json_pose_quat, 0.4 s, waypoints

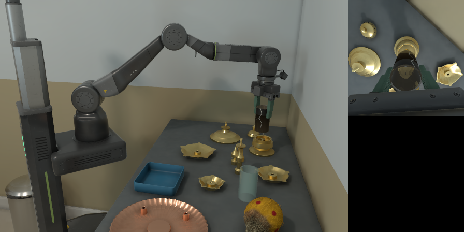R 641 -424 173, 0 0 -100, 0 -100 0, 56. Base. Camera -254 -1252 561, 48 82 -33, 86 -50 0
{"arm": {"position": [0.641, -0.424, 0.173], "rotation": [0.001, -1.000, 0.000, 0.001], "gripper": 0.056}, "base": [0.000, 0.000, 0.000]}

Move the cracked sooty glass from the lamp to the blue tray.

{"arm": {"position": [0.489, -0.402, 0.193], "gripper": 0.048}}
